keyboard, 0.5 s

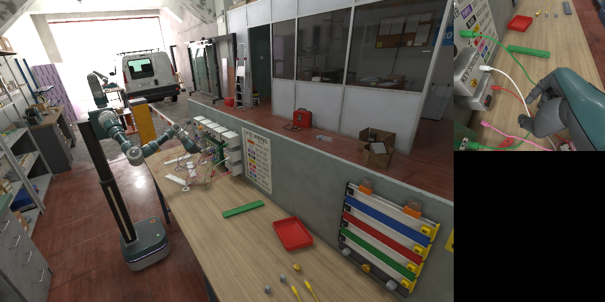R -262 649 1386, 53 81 24, 31 8 -95, 9, tips 15 30 124, 15 64 125, 6 44 74, -10 40 66, -22 39 60. Base. Camera 1763, -5 44 90, 99 11 0

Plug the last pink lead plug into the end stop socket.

> a36 f101 s14 i6 e2 j1
